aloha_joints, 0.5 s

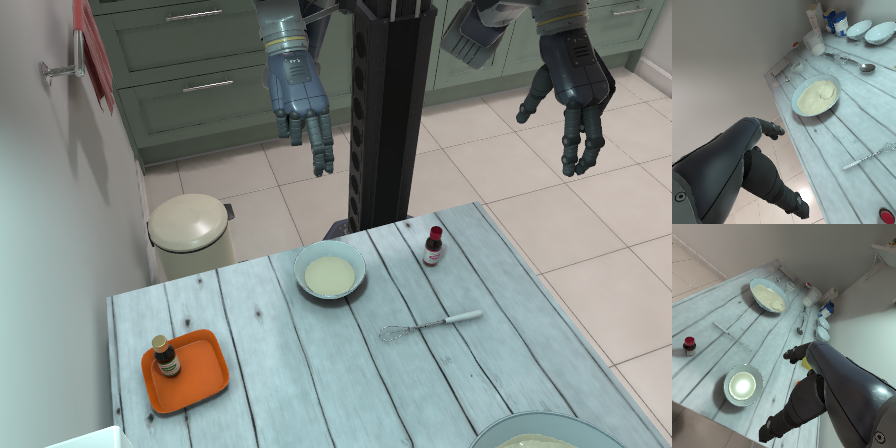R joints 97 19 -54 134 41 -107 -15, 327 -341 294, 0 0 -100, 100 0 0, 96, tips 15 -12 123, 23 105 124, 6 106 125, -10 40 69, -22 38 62. L joints -59 54 29 88 -43 -98 13, 506 -62 359, 0 0 -100, -100 0 0, 96, tips 15 12 123, 23 -105 124, 6 -106 125, -10 -40 66, -21 -39 60. Torso joints 680. Camera 946 -524 786, -65 23 -72, 33 94 0
[-1.033, 0.937, 0.504, 1.539, -0.750, -1.703, 0.224, 1.00, 0.015, 0.012, 0.123, 0.023, -0.105, 0.124, 0.006, -0.106, 0.125, -0.010, -0.040, 0.066, -0.021, -0.039, 0.060, 1.695, 0.337, -0.944, 2.332, 0.708, -1.871, -0.258, 1.00, 0.015, -0.012, 0.123, 0.023, 0.105, 0.124, 0.006, 0.106, 0.125, -0.010, 0.040, 0.069, -0.022, 0.038, 0.062, 0.680]

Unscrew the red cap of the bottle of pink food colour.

[-1.259, 0.508, 0.819, 1.880, -0.317, -1.448, 0.471, 0.71, 0.015, -0.004, 0.124, 0.023, -0.087, 0.126, 0.006, -0.090, 0.125, -0.010, -0.040, 0.066, -0.021, -0.039, 0.060, 1.325, 0.421, -1.036, 2.182, 0.407, -1.693, 0.125, 0.59, 0.015, 0.013, 0.124, 0.023, 0.080, 0.126, 0.006, 0.083, 0.125, -0.010, 0.040, 0.066, -0.021, 0.039, 0.060, 0.680]
